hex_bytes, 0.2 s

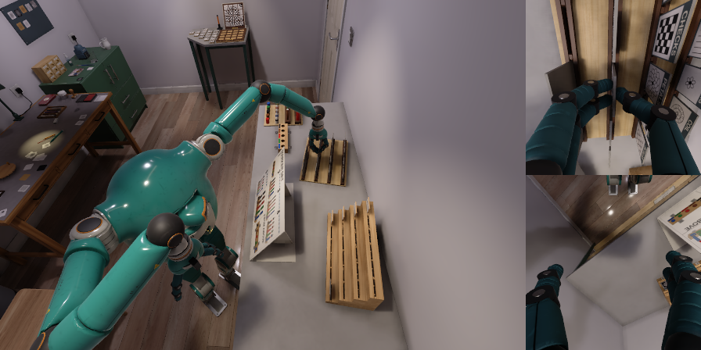R -231 675 247, 0 100 0, 61 0 79, 126, tips 0 -75 146, 12 74 147, -12 74 147. L 220 964 989, 11 99 -3, 96 -11 -25, 0, tips 0 9 145, 12 -8 146, -12 -7 147. Base. Camera 1041, -6 76 65, 100 8 0

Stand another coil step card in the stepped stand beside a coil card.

8008008008008008000008008008008008008008008008007FA82468A800800800FFA80071A7568008B77948008B0797800800800
